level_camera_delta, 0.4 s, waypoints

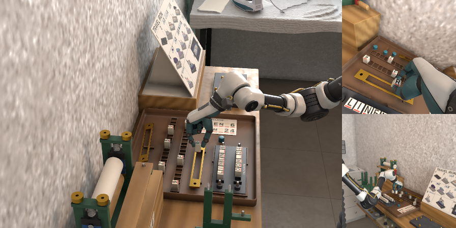R 78 924 1274, -3 98 -21, -99 0 14, 6, tips 15 31 124, 16 59 125, 7 45 63, -10 42 56, -22 42 51. Base. Camera 1874, 0 54 84, 100 1 0

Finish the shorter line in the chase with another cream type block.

R579500434501500500494t501512496i502488496m500500501r500500500l500500500 B500499500
